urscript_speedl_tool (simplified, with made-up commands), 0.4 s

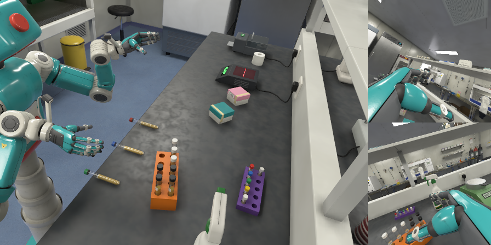R -165 422 458, 82 28 51, 55 -9 -83, 63, tips 10 -8 81, 14 69 82, 3 70 83, -8 70 80, -19 69 68. L -68 315 768, 89 -4 -46, -40 42 -81, 63, tips 10 8 81, 14 -69 82, 3 -70 83, -8 -70 80, -19 -69 68. Camera 684, 7 62 78, 99 -11 0

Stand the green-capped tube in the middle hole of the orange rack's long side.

right: speedl(in_tool([-0.073, -0.054, 0.066, 0.23, -0.78, -1.02]), a=5)
right: rq_move(0)
right: set_thumb([0.000, 0.000, 0.000])
right: set_index([0.000, 0.000, 0.000])
right: set_middle([0.000, 0.000, 0.000])
right: set_ring([0.000, 0.000, 0.000])
right: set_little([0.000, 0.000, 0.000])
left: speedl(in_tool([0.000, 0.000, 0.000, 0.00, 0.00, 0.00]), a=5)
left: rq_move(0)
left: set_thumb([0.000, 0.000, 0.000])
left: set_index([0.000, 0.000, 0.000])
left: set_middle([0.000, 0.000, 0.000])
left: set_ring([0.000, 0.000, 0.000])
left: set_little([0.000, 0.000, 0.000])
